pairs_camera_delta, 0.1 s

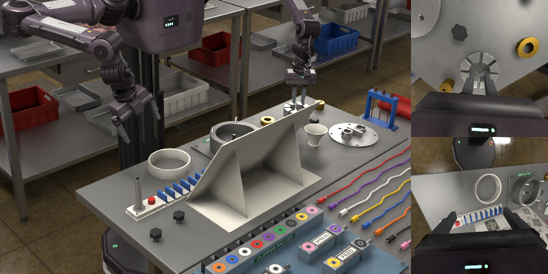R -192 -30 1724, 28 72 64, 71 -60 36, 110. L 358 -142 2216, -1 88 48, -100 -2 1, 22. Base. Camera 1013, 1 -87 -49

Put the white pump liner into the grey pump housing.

R: position x=+35 y=+13 z=+41 rotation rx=+0.9 ry=-4.6 rz=-2.6 | L: position x=+0 y=+0 z=+0 | base forward=+0 left=+0 turn_left=+0.0
